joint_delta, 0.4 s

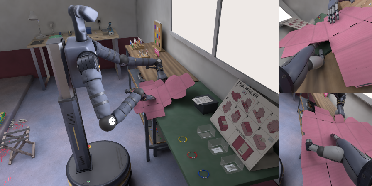R joints 9 35 -38 117 41 -57 -4, 406 -72 764, 1 13 -99, 64 76 11, 93, tips 93 42 85, 27 144 97, 2 156 99, -20 147 95, -40 124 84. L joints 51 18 -30 36 82 -84 -96, 615 186 763, 0 -18 -98, 1 98 -18, 0, tips 25 -84 87, 28 -145 96, 5 -40 64, -9 -38 58, -21 -38 54. Torso joints 682. Base. Camera 131 -1385 1601, 16 87 -47, 98 -21 -6

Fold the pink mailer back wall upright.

R519489488476503452513485t500500500i500500499m503488512r506487514l501500500 L504501498506503483500500t501500500i499495493m500500500r500500500l500500500
